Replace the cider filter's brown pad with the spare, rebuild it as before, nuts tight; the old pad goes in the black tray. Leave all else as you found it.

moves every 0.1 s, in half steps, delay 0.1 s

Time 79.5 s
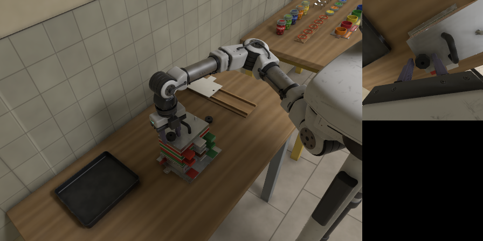C544 R480675408500600500583500556046e556626458

R500500500500618500500
R500498500500618500500
R500500500500618500500e505478497
R500500500500618500500
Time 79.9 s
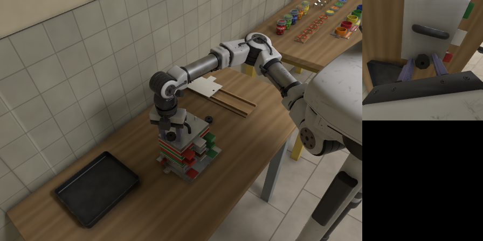C544 R480675408500600500593500463046e557621457

R500500500500620500500
R500500500502620499500
R500500500502618499500
R500500500500618500500
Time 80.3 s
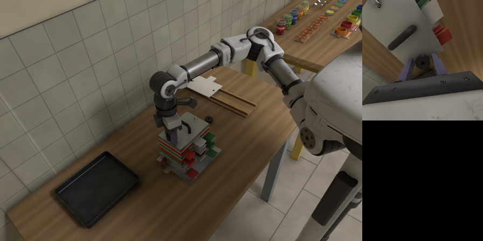C544 R480675408500600500543500410046e558615455

R500498500500618500500e503498501
R500500500500618500500e499508503
R498502501500620500500
R500500500502620499500e500498500
